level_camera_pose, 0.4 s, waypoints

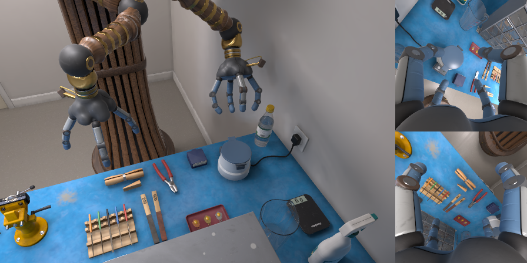R -297 652 604, 0 100 0, 94 0 34, 195, tips 0 -110 179, 109 0 179, 0 109 179, -109 0 179. L 159 647 756, 11 74 -66, 13 -67 -73, 112, tips 0 66 179, 65 0 179, 0 -65 179, -65 0 179. Camera 920, 2 72 70, 100 -2 0
R426663401500600500594500534195t500500500i500500500m500500500r500500500 L540662439511574434513433427112t500500500i500500500m500500500r500500500

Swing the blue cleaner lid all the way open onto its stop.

R426671401500600500594500534195 L540669439511574434513433427112
